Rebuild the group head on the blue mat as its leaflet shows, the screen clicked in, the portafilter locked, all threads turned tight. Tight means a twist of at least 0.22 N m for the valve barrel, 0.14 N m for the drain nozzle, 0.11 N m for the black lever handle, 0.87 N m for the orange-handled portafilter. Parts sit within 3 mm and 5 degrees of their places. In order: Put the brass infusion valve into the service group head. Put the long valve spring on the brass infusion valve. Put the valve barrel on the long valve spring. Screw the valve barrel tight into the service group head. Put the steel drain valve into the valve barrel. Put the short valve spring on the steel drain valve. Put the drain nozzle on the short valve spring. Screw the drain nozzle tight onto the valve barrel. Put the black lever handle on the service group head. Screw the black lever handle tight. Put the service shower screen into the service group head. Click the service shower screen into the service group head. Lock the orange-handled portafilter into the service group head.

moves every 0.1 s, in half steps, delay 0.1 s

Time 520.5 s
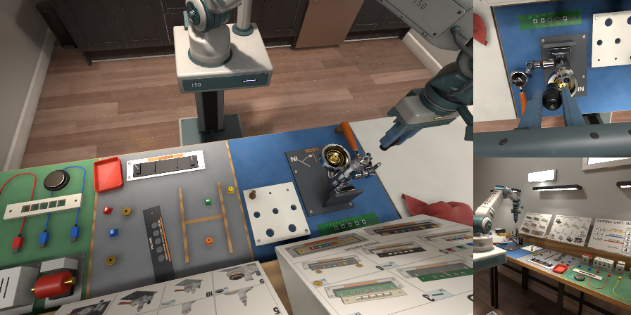C560 R595606325500600500402500480024e532540388

R560570513
R529588506
R507578501
R500556500
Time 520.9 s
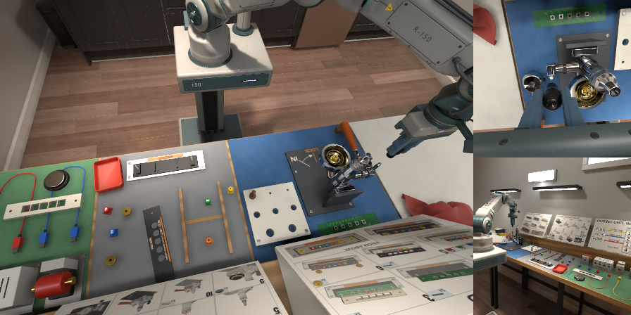C560 R606622327500600500402500480024e542551386

R499528502
hold
R498500499
hold
hold
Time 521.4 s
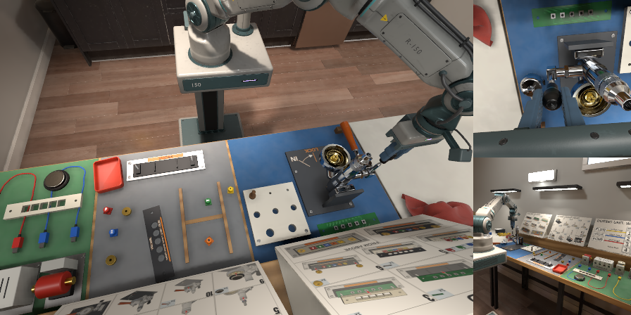C560 R606627327500600500402500480024e542553386

hold
R500502500
R502506501
R502510501
R500512500
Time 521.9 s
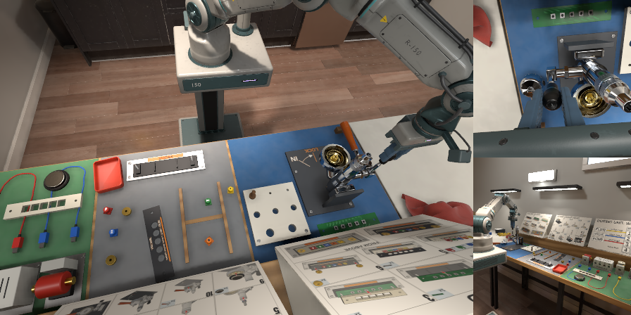C560 R606628327500600500402500480024e542553386

R500512500
R500510500
R502508501
hold
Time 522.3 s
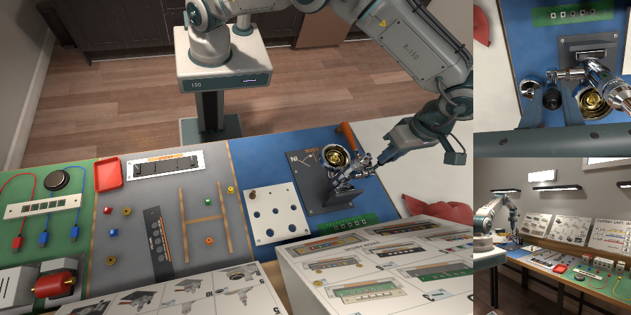C560 R606630327500600500402500480024e543554385

R500502500
hold
hold
R500500500500512500500
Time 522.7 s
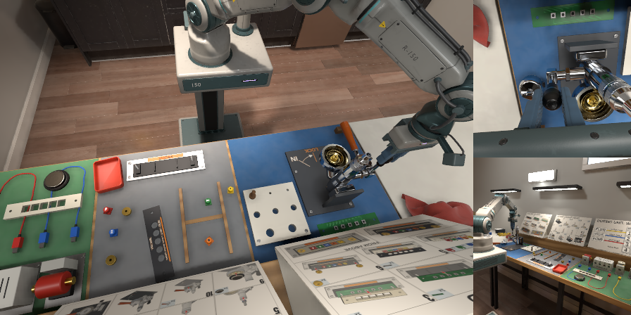C560 R606631327500600500402500480024e543554385

R500502500500546500500
R500502500500580500500
R502502501500594500500
R502502501500596500500
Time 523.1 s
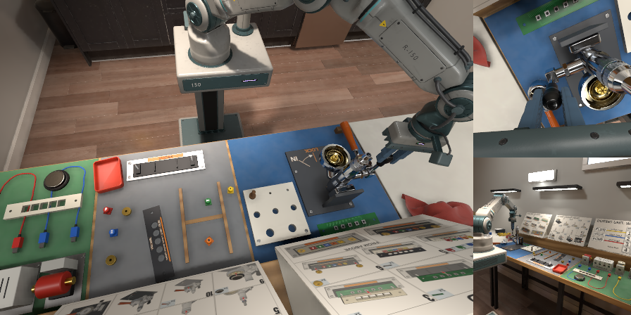C560 R606631327500600500402500519024e544554386

R502502501500596500500
R502502501500596500500
R502502501500596500500
R503502500500596500500
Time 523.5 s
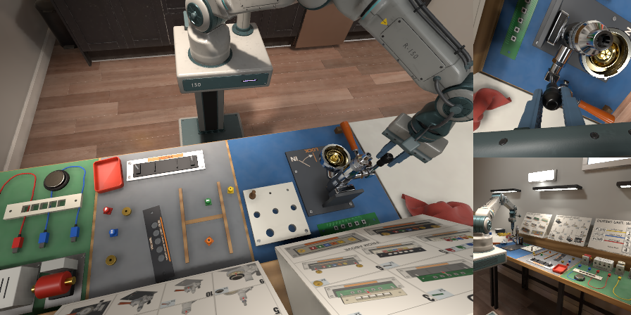C560 R606631327500600500438500578024e546555389

R503502500500596500500
R503500500500596500500
R503502500500596500500
R503502500500596500500
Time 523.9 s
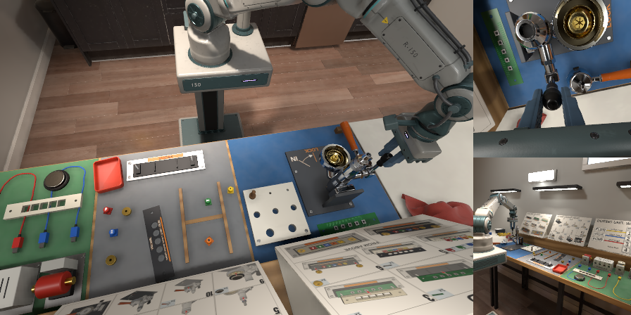C560 R606631327500600500503500600024e549555391

R503502500500572500500
R503502500500534500500
hold
hold
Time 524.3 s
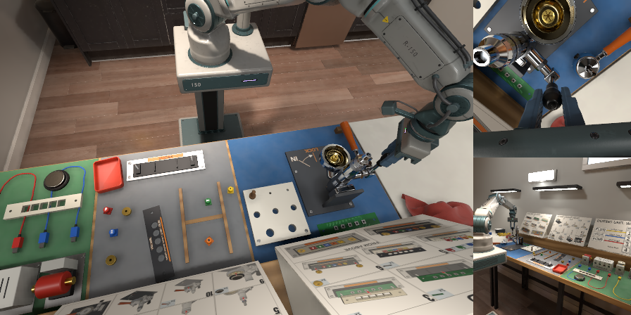C560 R606631327500600500543500590024e550556393

R500500500500500500500
hold
hold
hold
R500500500500500500500
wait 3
R500500500500500500514
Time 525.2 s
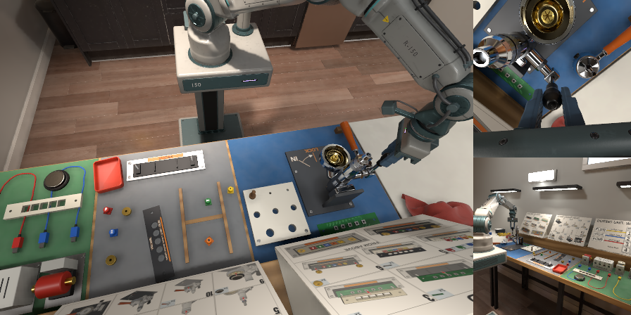C560 R606631327500600500544500590024e550555393

hold
hold
hold
R498500499500498500500
R500500500500466500500
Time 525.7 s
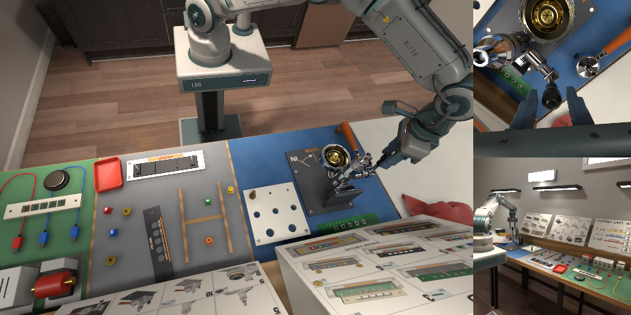C560 R606631327500600500544500590038e550555393

R501500498500422500500
R501500498500394500500
R500500500500386500500
R500500500500386500500
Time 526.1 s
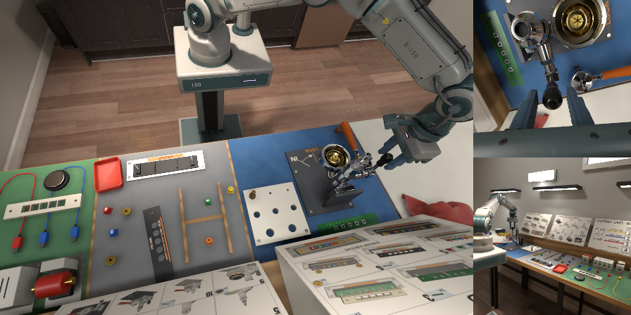C560 R607631327500600500488500599038e549555391

R500500500500388500500
R500500500501388498500
R500500500501386498500
R498498499500386500500
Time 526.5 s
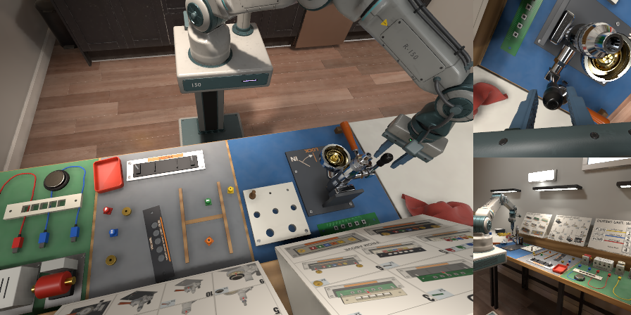C560 R607631327500600500419500558038e546555389

R500498500500386500500
R500500500500388500500
R500500500500388500500
R499500502500386500500
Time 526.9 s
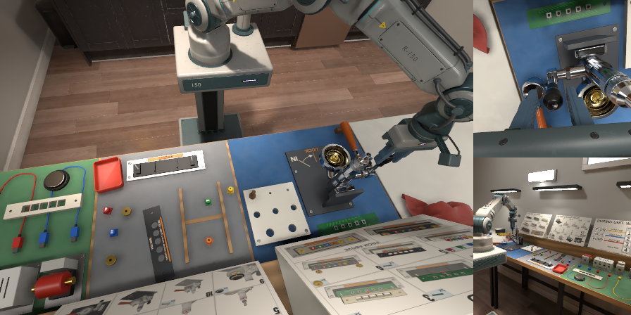C560 R607631327500600500402500479038e543554386

R499500502502386501500
R498500499502388501500
R500500500501388498500
R500500500501386498500
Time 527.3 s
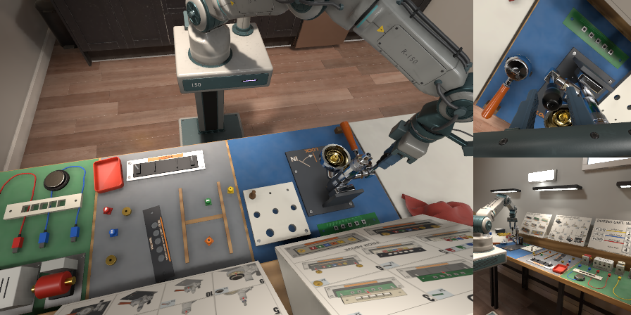C560 R607631327500600500449500414038e541555383

R500498500500386500500
R500500500500388500500
R500500500500388500500
R497500500500386500500
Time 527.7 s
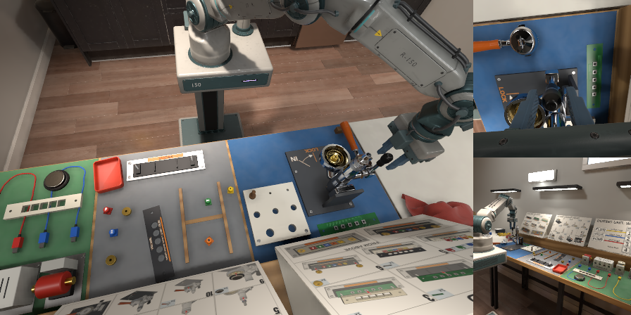C560 R607631327500600500529500404038e538556380

R500500500501386498500
R500500500501386498500
R500500500500388500500
R500500500500388500500
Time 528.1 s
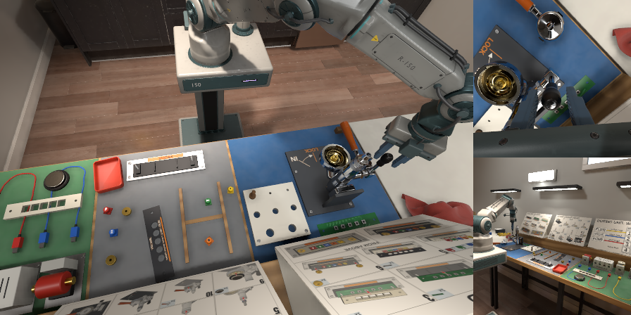C560 R607631327500600500590500457038e535557377

R500500500500388500500
R498500499501408498500
R500500500501438498500
R501500498500468500500
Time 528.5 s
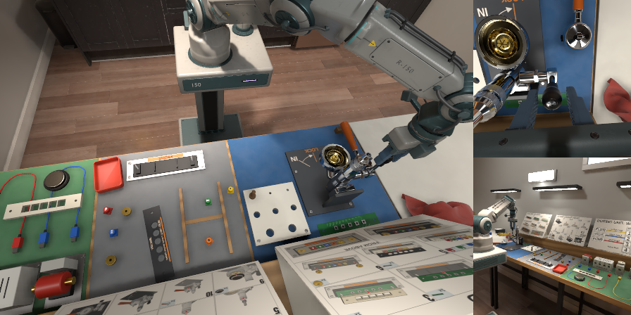C560 R606631327500600501596500527038e533559374

R500500500500488500500
R500500500
R498500499500500500479
R500500500
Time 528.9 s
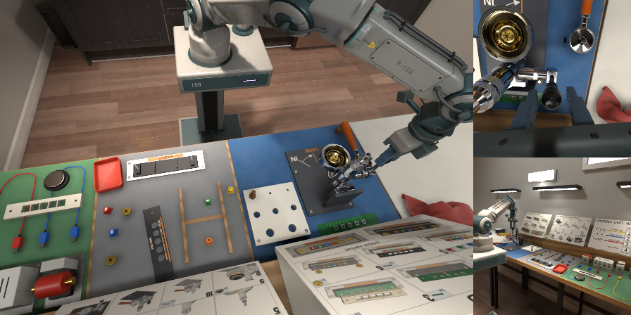C560 R607631327500600501593500536038e533559374

hold
hold
R500500500500502500500
R500500500500534500492
R500500500500576500500
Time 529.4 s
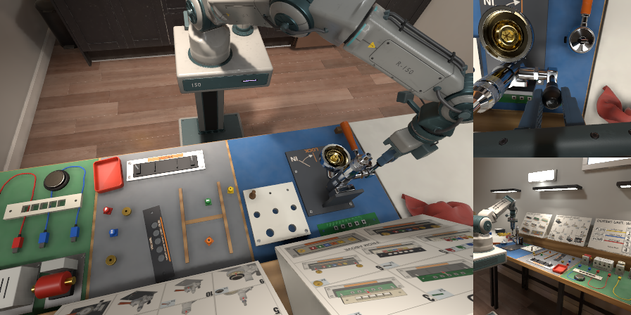C560 R607631327500600501594500534023e533559374

R502500501499602502500
R502500501499610502500
R502500501499612502500
R502500501499612502500
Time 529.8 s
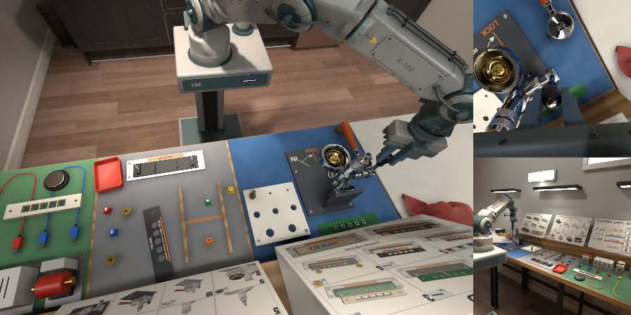C560 R606631327500600501592500461023e535558376

R503500500499610502500
R503500500499610502500
R503500500499612502500
R506500499500612500500
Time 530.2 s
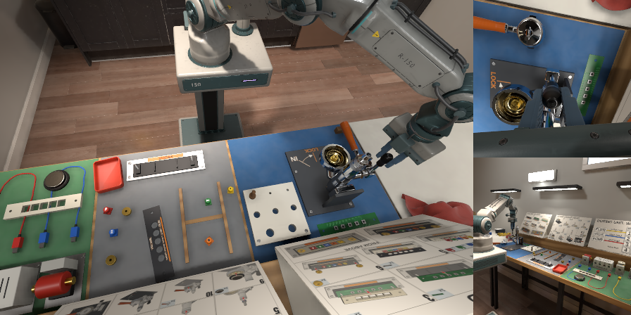C560 R606631327500600500536500407023e537556379

R506500499500612500500
R505500497500610500500
R505500497500610500500
R505500497500612500500
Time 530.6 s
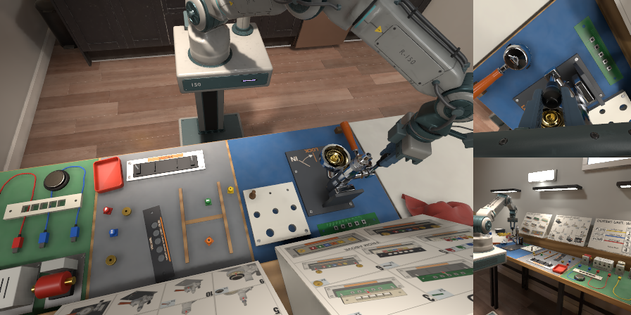C560 R606631327500600501457501410023e539555382

R505500497500612500500
R504500495499612502500
R504498495499612502500
R504498495499610502500
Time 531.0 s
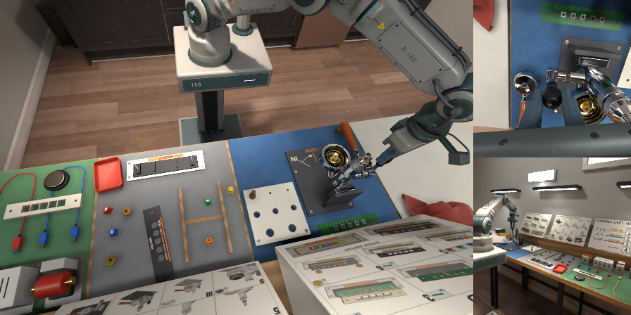C560 R606631328500600501405500470023e542555385

R502498494497610500500
R502498494497612500500
R502498494499612502500
R499498494499612502500
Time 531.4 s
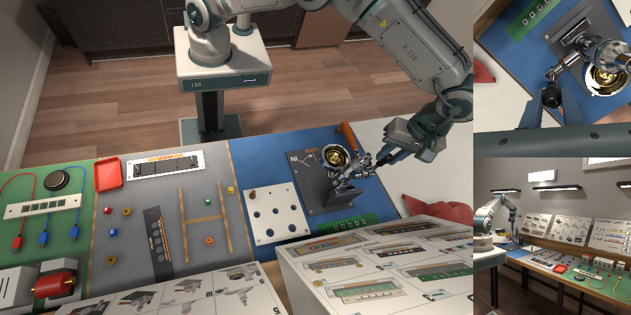C560 R607632328500600501412500548023e545555388

R499498494499612502500
R499498494499610502500
R498498496500610503500
R498498496500612503500
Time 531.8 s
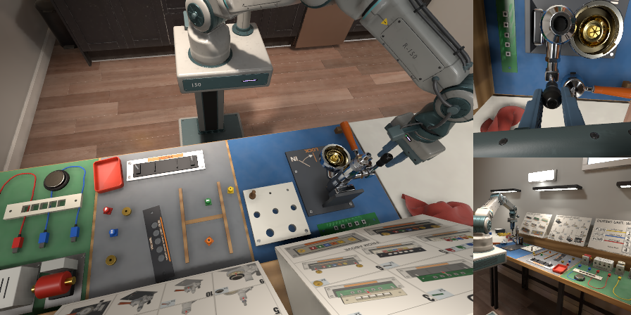C560 R607632327501600501474500597023e548555390

R497498497500612503500
R497498497500610503500
R498498499500578503500
R498498499500536503500
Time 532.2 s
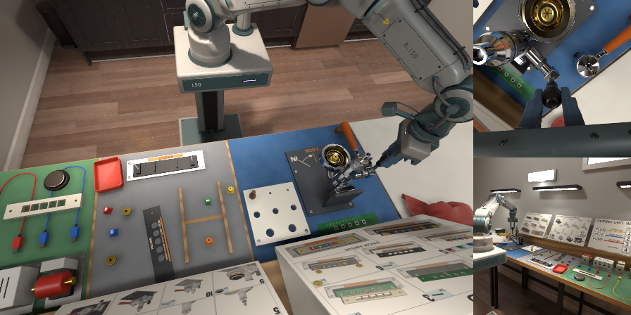C560 R607632327501600500551499586023e551556393

hold
hold
R498498499500500500514
hold
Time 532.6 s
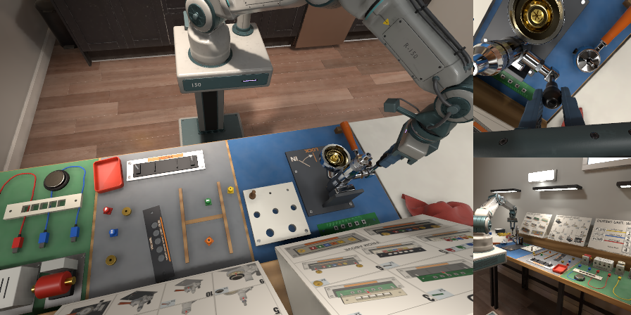C560 R607632327500600500558500582023e551557393

hold
hold
R499500502500498500500
R499500502500468500500
R500500500500426500500
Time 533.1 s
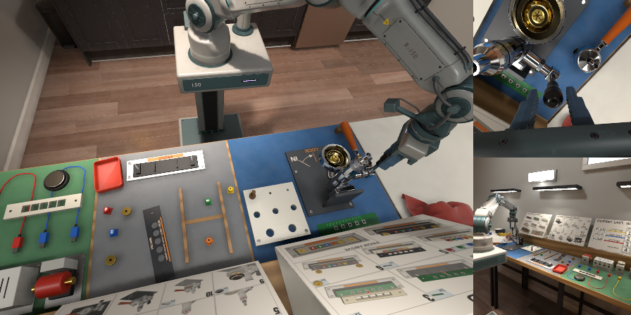C560 R607631327500600500557500582037e551557393

R500500500500398500500
R500498500500392500500
R499498502500392500500
R500500500500392500500
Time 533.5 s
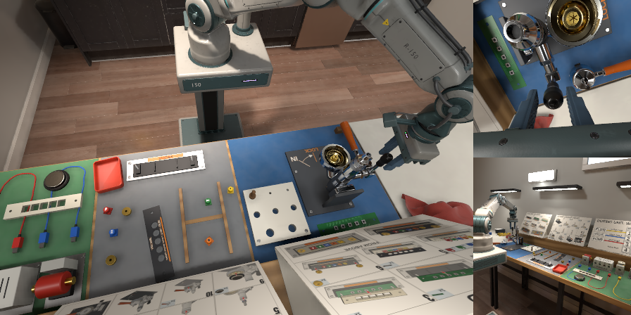C560 R607631327500600500497500600037e549556391

R498500499501392498500
R498500499501392498500
R497500500500392500500
R500500500500392500500
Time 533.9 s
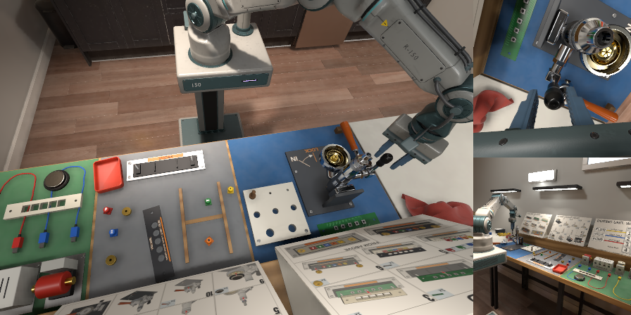C560 R607631327500600500427500568037e546555389

R500500500500392500500
R500500500500392500500
R500498500500392500500
R500498500501392498500
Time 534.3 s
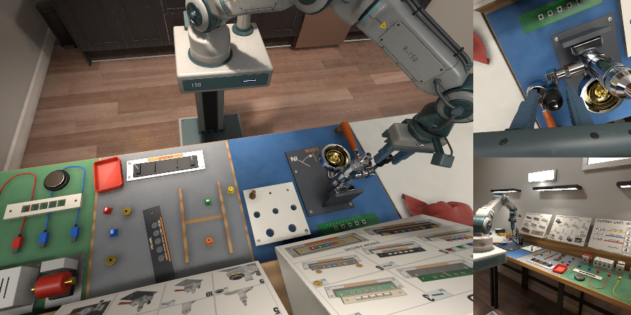C560 R607632327500600500400500495037e544555386

R498500499501392498500
R499500502500392500500
R499500502500392500500
R500500500500392500500
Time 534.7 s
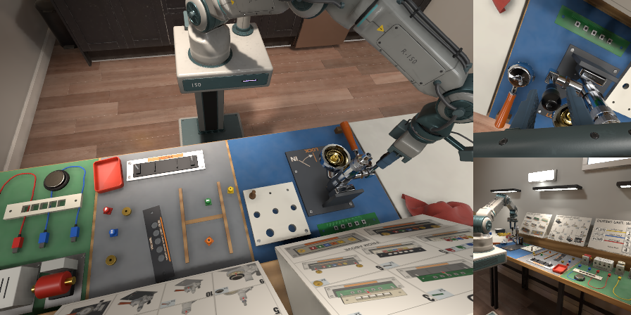C560 R607631327500600500433500426037e541555383

R498500499500392500500
R500500500500392500500
R500500500500392500500
R500500500500392500500
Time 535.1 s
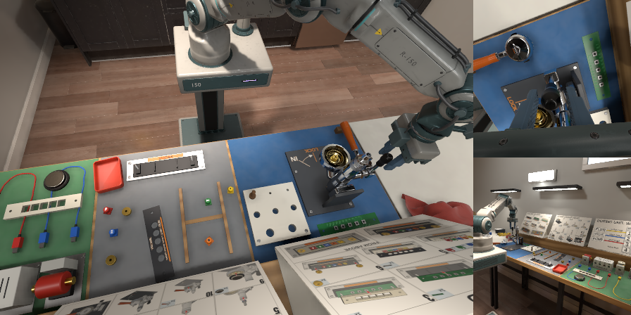C560 R607631327500600500506500400037e538556380

R500500500500392500500
R499500502500392500500
R500500500501392498500
R500500500501392498500
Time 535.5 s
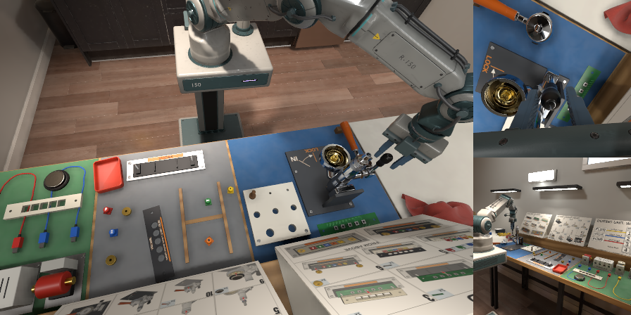C560 R607631327500600500575500434037e536557378

R500500500500392500500
R499500502500394500500
R499500502500412500500
R499500502500440500500
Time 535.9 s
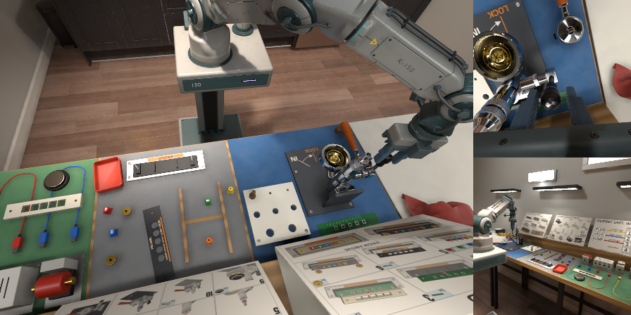C560 R607631327500600500600500506037e534558375

R500500503500468500500
hold
hold
R500500500500500500480
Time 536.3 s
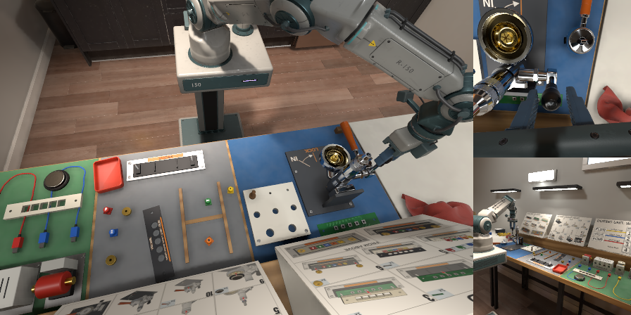C560 R607632327500600500594500535037e533559374

hold
hold
hold
R502500501501502498500
R502500501500532500492
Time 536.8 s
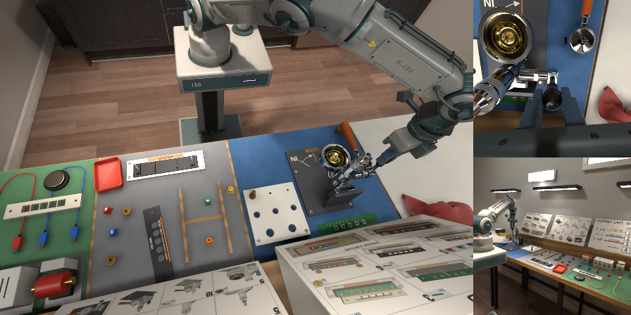C560 R606632327499600500594500535023e533559374

R502500501500576500500
R500500500500604500500
R500500500500610500500
R500500500500612500500
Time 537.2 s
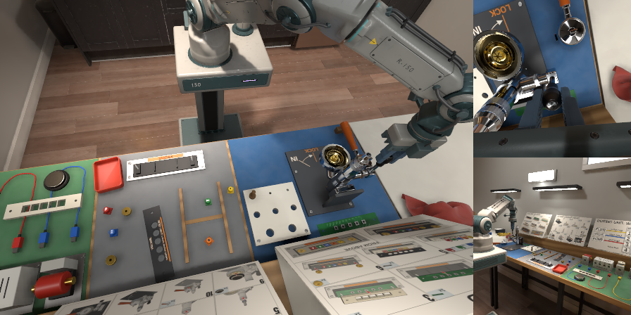C560 R606632327500600501599500490023e534558376

R500500500499612502500
R500500500499612502500
R502500501499610502500
R502500501499610502500
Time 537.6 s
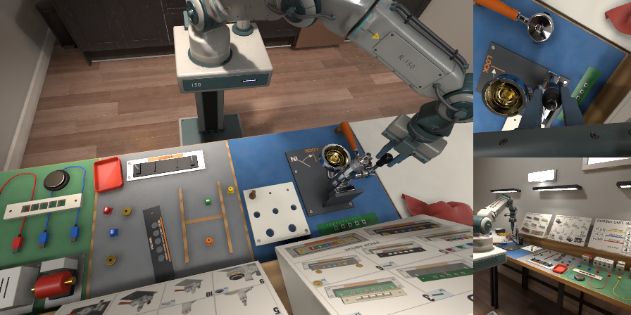C560 R606632327500600501561500421023e537556378

R502500501499612502500
R500500500499612502500
R500500500499610502500
R500500500499610502500
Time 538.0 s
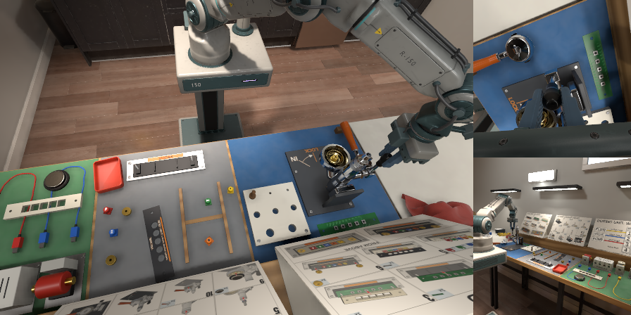C560 R606632327500600500484500401023e539555381

R502500501499612502500
R502500501499612502500
R502500501500610500500
R502500501500610500500
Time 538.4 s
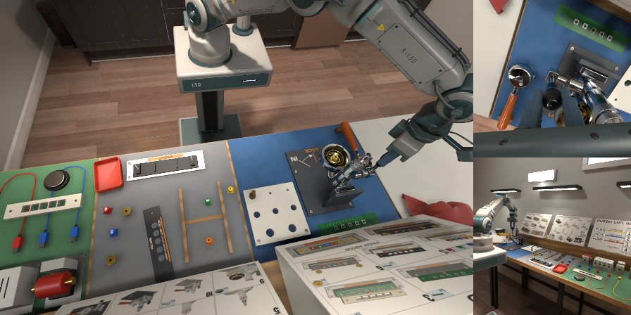C560 R606632327500600500417500444023e542554384

R500498503499612502500
R502498501500612500500
R502498501502610501500
R502498501502610501500
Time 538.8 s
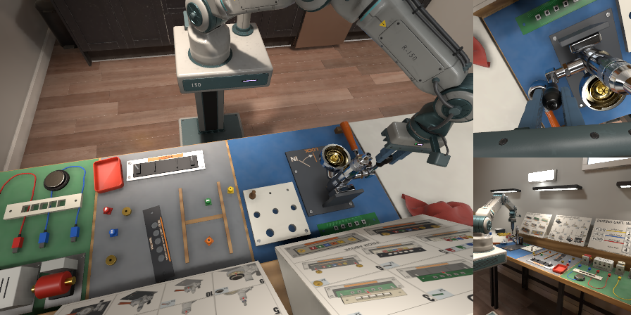C560 R606632327500600500402500521023e545554388

R502498501500612500500
R502498501500612500500
R502498501502610501500
R502498501502610501500
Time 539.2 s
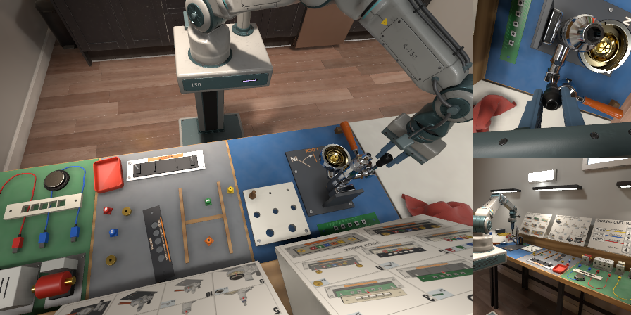C560 R606632327500600500448500586023e548555390

R502498501500612500500
R502498501500612500500
R502498501502610501500
R502498501502578501500
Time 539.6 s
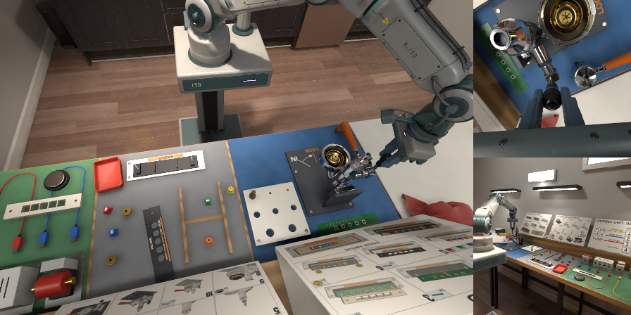C560 R606632327500600500526500596023e550556393

R502498501500534500500
R502498501500508500500
hold
R500500500500500500500
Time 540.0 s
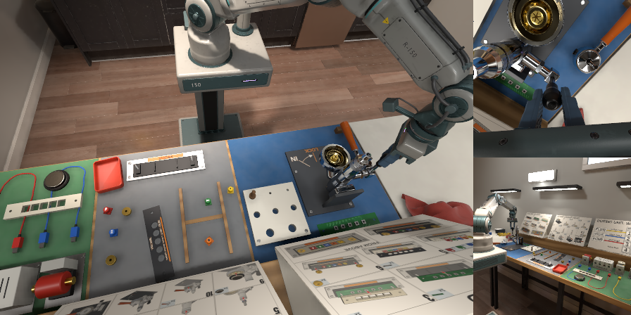C560 R606632327500600500559500581023e552557394

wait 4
R500500500500500500500
hold
hold
hold
R500500500500498500514
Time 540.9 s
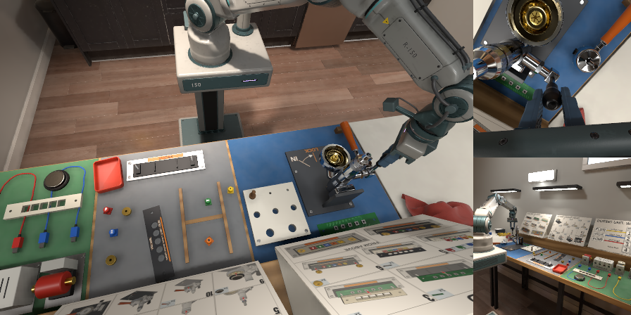C560 R606632327500600500559500580023e552557394

hold
hold
hold
R498500499500482500500
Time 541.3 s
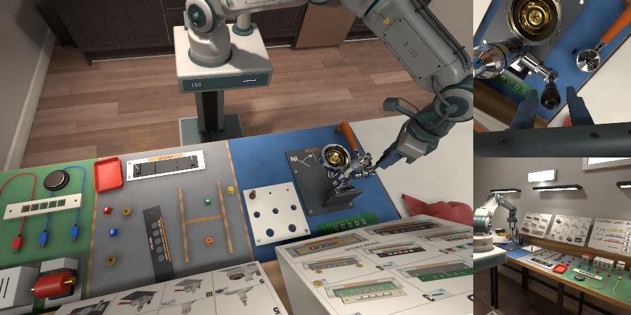C560 R607632327500600500559500581037e552557394

R500498500500442500500
R500498500500408500500
R499498502500394500500
R499498502500392500500
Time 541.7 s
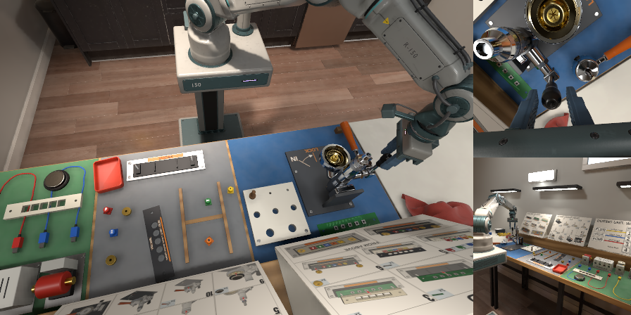C560 R607632327500600500525500597037e550556393

R500498500501392498500
R500500500501392498500
R498502499500392500500
R500500500500392500500
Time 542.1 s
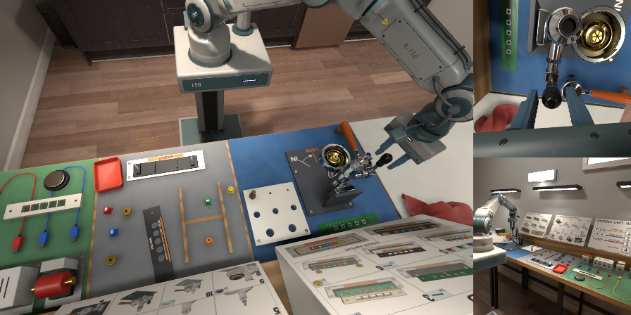C560 R607632327500600500449500586037e547555390

R500500500500392500500
R500500500500392500500
R499500502500392500500
R500498500501392498500
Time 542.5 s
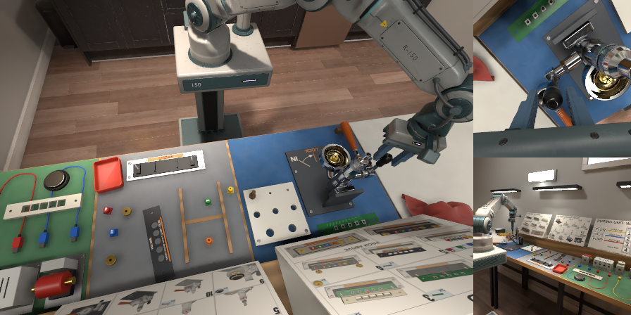C560 R607632327500600500403500525037e545555388

R498498499501392498500
R498500499500392500500
R499500502500392500500
R500500503500392500500
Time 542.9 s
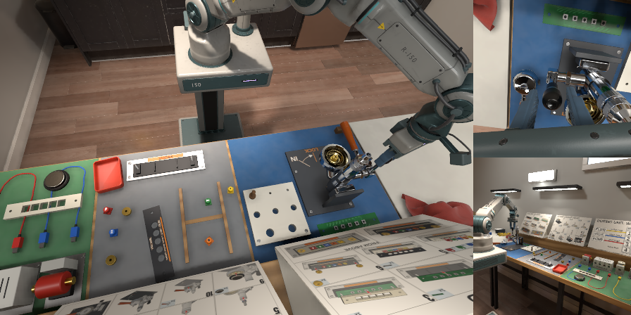C560 R606632327500600500414500448037e542554385

R500500500500392500500
R500500500500392500500
R500500500500392500500
R500500500500392500500
